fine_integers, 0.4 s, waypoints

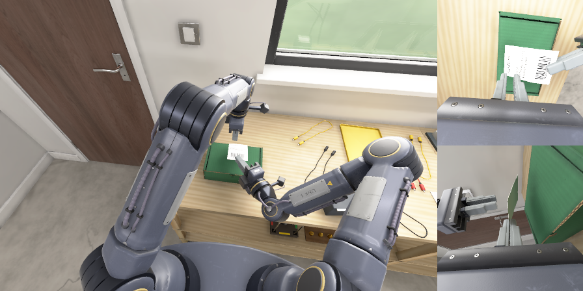R 469 -22 144, 84 53 -11, -13 0 -99, 0. L 558 -3 176, 0 0 -100, -100 3 0, 12. Base. Head 6 52. Camera 49 7 767, 61 7 -79, 11 -99 0
46929,-2242,14387,-14843,8895,-6930,26,55782,-332,17642,21892,-22527,-73,1217,0,0,0,1061,9098

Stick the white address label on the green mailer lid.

47521,-1034,14316,-14820,8990,-6990,25,55746,-372,17631,21889,-22522,-62,1217,9,6,-3,1044,9097
